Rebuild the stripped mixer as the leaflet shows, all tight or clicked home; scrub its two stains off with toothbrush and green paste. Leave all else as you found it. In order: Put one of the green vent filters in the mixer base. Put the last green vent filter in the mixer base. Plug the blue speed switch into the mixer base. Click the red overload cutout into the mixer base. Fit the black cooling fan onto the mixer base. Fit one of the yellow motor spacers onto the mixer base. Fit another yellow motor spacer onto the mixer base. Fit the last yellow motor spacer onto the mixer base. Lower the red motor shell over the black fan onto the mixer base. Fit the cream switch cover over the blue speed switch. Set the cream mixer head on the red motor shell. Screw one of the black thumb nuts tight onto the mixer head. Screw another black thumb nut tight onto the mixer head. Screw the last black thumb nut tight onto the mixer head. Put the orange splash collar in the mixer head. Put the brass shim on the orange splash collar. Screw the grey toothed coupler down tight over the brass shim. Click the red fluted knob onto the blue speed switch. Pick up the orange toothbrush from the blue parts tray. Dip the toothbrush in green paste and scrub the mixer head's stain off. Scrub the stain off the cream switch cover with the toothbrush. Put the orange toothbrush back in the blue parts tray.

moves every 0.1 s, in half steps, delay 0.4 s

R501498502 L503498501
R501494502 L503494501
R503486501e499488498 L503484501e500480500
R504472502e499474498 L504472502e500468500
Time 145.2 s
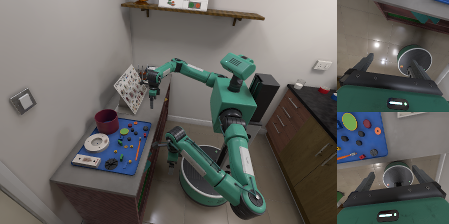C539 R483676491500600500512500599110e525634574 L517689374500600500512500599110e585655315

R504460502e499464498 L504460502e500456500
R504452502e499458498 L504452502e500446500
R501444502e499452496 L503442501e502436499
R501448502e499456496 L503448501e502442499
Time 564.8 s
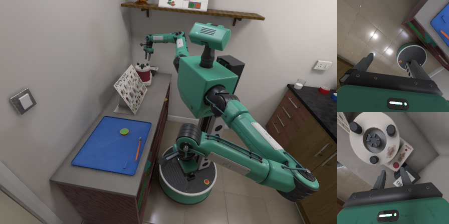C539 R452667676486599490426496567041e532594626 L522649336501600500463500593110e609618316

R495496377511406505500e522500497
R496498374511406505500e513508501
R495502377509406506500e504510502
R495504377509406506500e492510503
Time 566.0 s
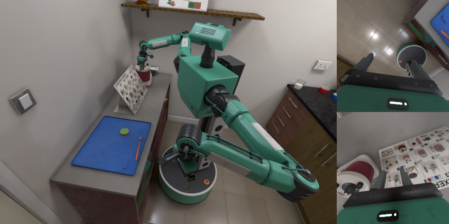C539 R447663596490599494481492402041e541593625 L522649336501600500463500593110e609618316

R496508399507422503500
R497506422504440502500
R500504451501462502500
R502502479500482500500
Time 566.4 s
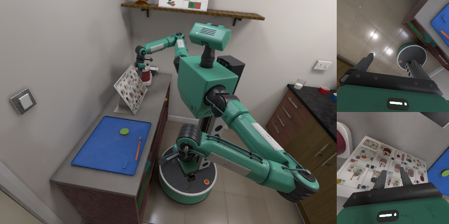C539 R446665569492600495549499413041e525598626 L522649336501600500463500593110e609618316

hold
hold
hold
hold
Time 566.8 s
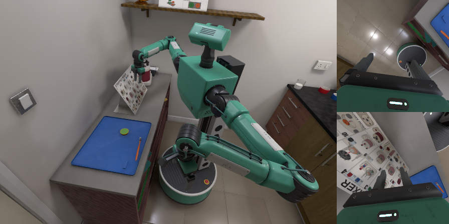C539 R444667552493600495583504445041e510605625 L522649336501600500463500593110e609618316

hold
hold
hold
B498497503
B491488515
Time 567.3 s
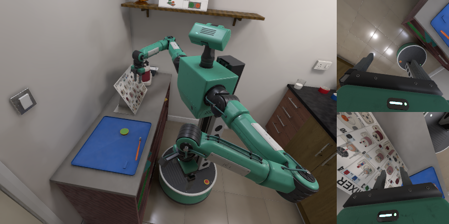C539 R445667551493600495584503446041e509605625 L522649336501600500463500593110e609618316

R502500503 B482475530
B475464542
B473460545
B475463542
B481473532
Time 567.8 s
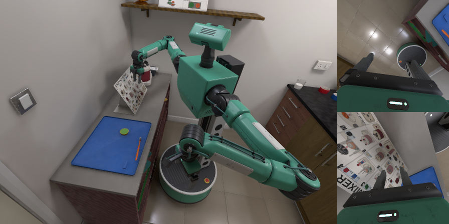C539 R443667550493600495585503448041e507605626 L525650336501600501461500592110e613618319

B491487516
hold
hold
hold
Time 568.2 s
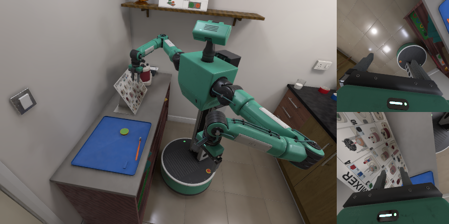C539 R439667555494600493592503460041e493605635 L549648355500600500449500586110e636618345

hold
hold
hold
hold
